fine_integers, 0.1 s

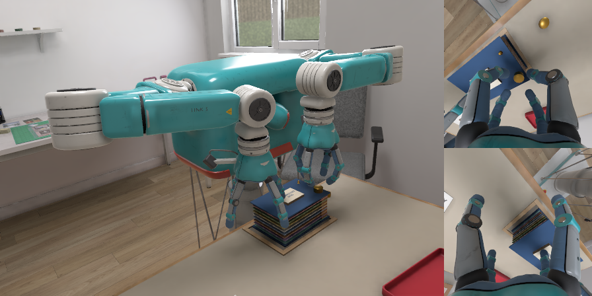R 347 -262 951, 0 1 -100, -1 100 1, 126, tips 0 -73 123, 72 0 123, 0 73 123, -72 0 123. L 374 -103 975, 1 0 -100, -18 98 0, 42, tips 0 28 123, 28 0 123, 0 -27 123, -27 0 123. Base. Camera 780 -653 1308, -76 55 -36, 61 79 -8
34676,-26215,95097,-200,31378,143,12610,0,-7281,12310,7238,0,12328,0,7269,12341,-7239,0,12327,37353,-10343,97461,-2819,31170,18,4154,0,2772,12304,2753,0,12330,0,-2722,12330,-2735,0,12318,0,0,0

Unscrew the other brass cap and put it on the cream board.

34688,-26261,94885,-200,31391,-61,11728,0,-7253,12323,7235,0,12329,0,6746,12504,-7235,0,12329,37371,-10352,97445,-2855,31181,2,4148,0,2711,12303,2688,0,12277,0,-2660,12288,-2769,0,12328,20,4,-6
